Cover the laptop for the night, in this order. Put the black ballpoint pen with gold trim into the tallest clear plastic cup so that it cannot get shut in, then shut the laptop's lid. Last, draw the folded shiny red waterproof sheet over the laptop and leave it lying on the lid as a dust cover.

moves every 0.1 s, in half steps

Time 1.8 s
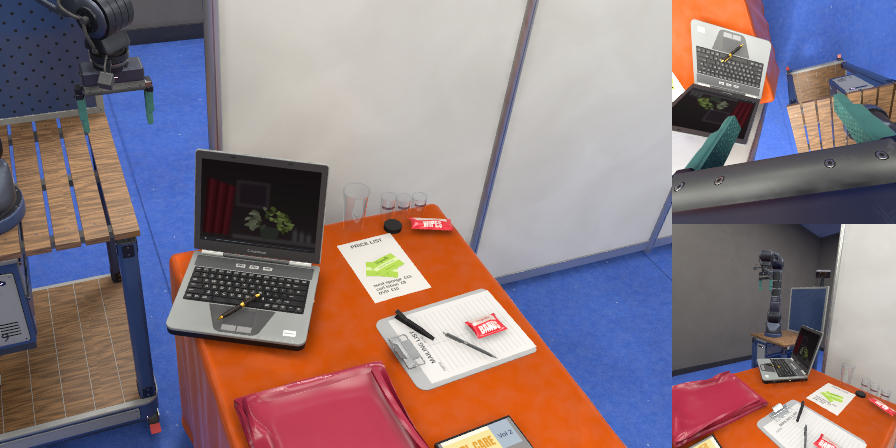C539 R408704566500600500407500463110e299625624

hold
R505510502501496502500
R514524504500488504494
R526544507502478508500
R537560510503470510489
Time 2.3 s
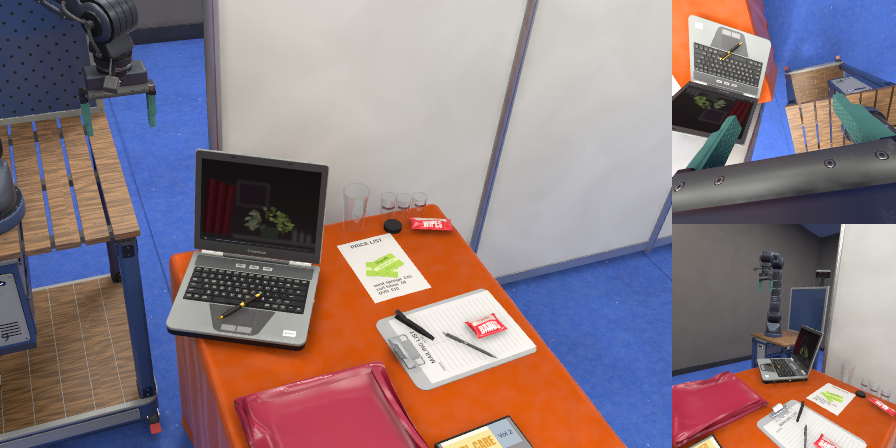C539 R409707566498600500409498459104e301626623

R547574511503462514500
R555588514504456516495
R560596516504452516500
R562602515505450518496
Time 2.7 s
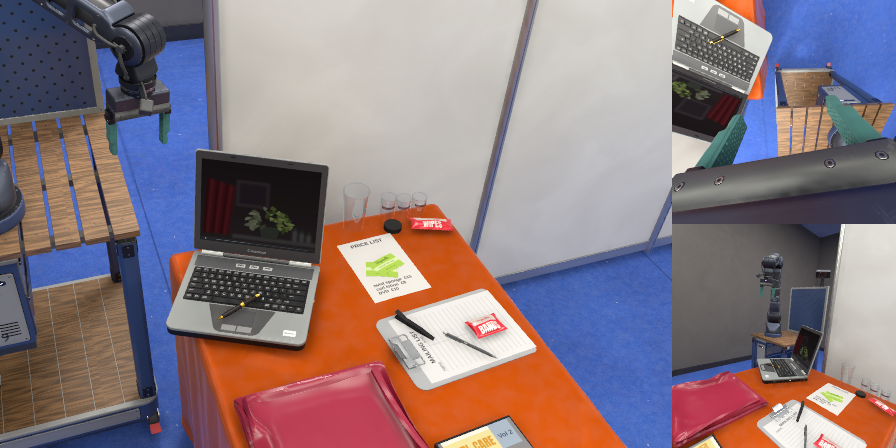C539 R417719568490600501420493440094e313627618

R562602515505448518500
R562604515505448518495
R563602516505448518500
R564602514505448518495
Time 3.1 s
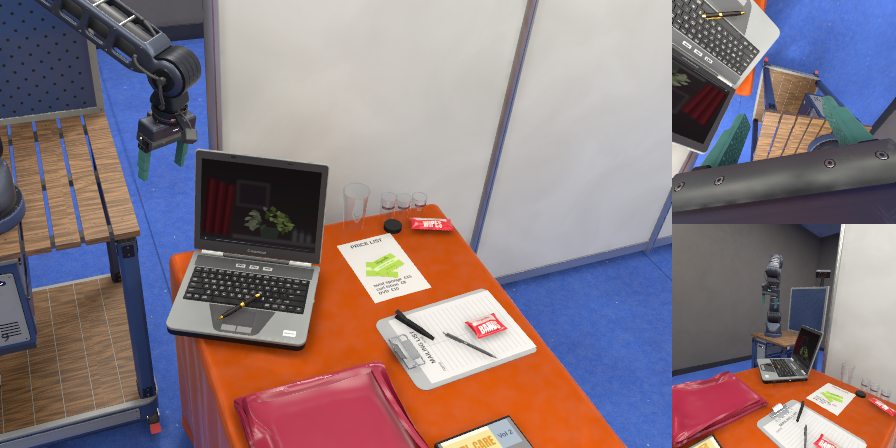C539 R426735570481598500440488421085e329630611

R564602514505448518500
R564602514504448516495
R564604514504448516500
R566602513504448516495
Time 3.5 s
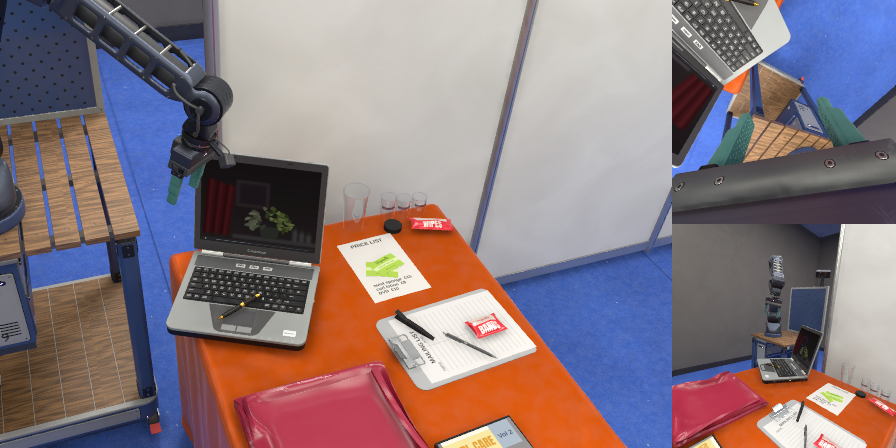C539 R435748572473596496462486409075e345636605

R566602513503448519500
R565602511503448519495
R566602513503448519500
R566602513505448518496
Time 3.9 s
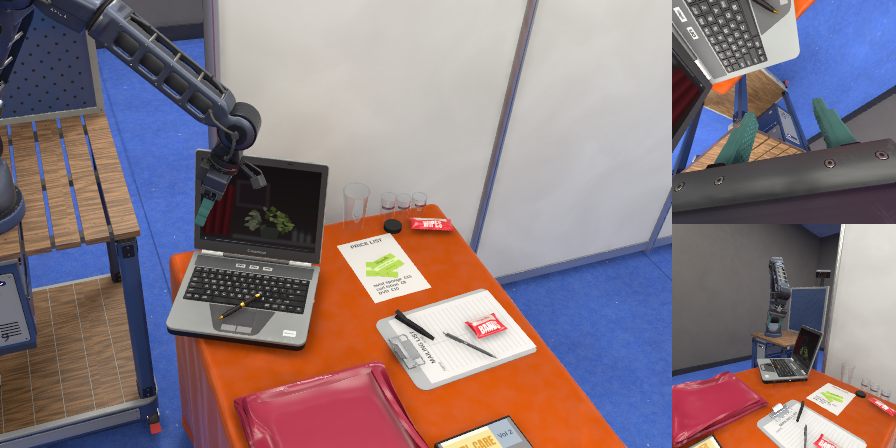C539 R446766574465593489493485401065e362644600

R566602513505448518500
R566602513505448518495
R566602513504448516500e601576494
R566604510504448516495
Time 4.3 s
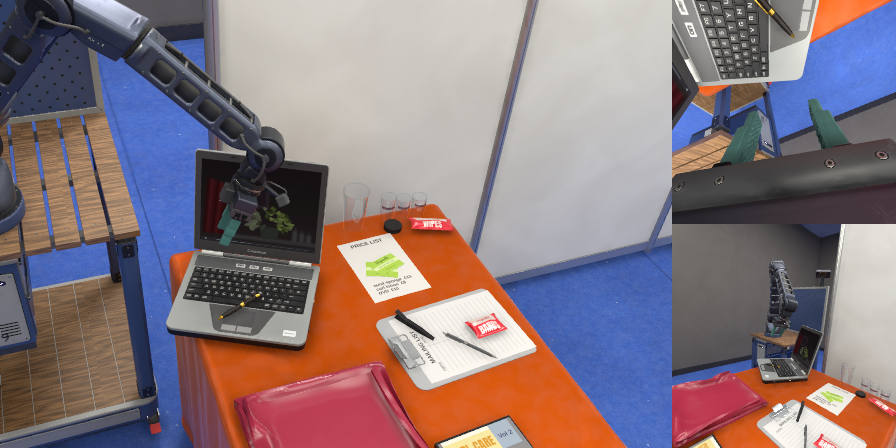C539 R456781576460590481522489403056e378656597

R566602510504448516500
R567602512505448518496
R565598511504450516500
R560592511504454516500
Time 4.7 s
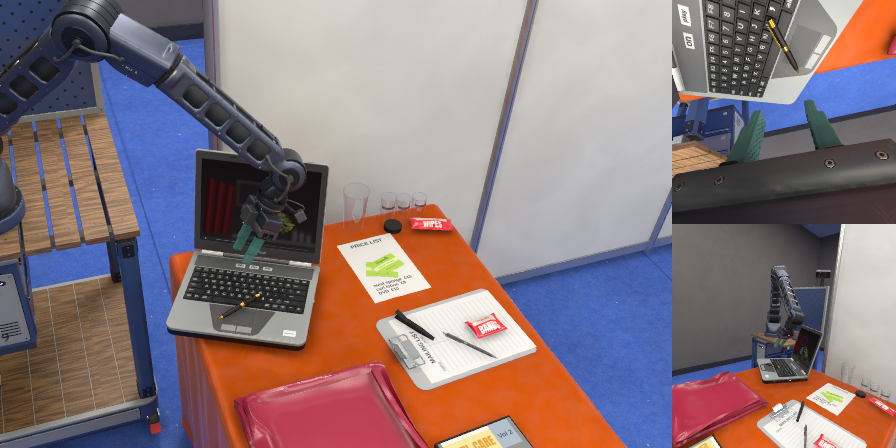C539 R465795577459587473545494411047e392668596

R553578510502460512500
R543566509502466512500
R531546504502476508500
R520528503500486504497
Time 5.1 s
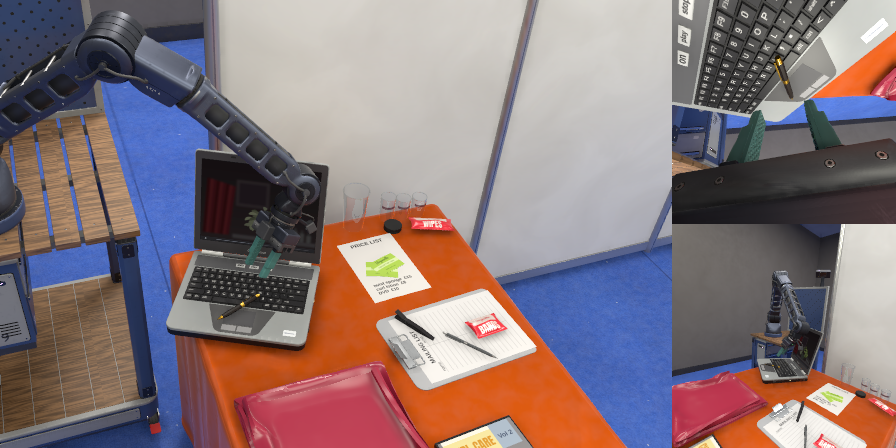C539 R473807579459584465563499422047e402678597

R507512501501494502497
R503504501500498500497
R500500500500500500497
hold
